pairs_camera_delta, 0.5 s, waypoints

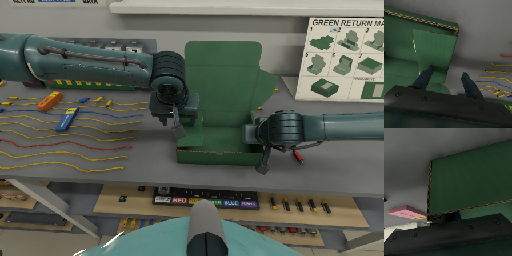R 189 31 556, 2 14 99, -100 -2 2, 9. L -39 -18 510, 2 38 92, -100 -5 4, 68. Base. Head 3 46. Camera 445, 0 -70 -71

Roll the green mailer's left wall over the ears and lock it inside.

R: position x=-1 y=+2 z=+2 rotation rx=+0.9 ry=-0.2 rz=-0.3 grip=-9 | L: position x=+5 y=+11 z=+17 rotation rx=+14.0 ry=+0.7 rz=-0.7 grip=+6 | base forward=+0 left=+0 turn_left=+0.0
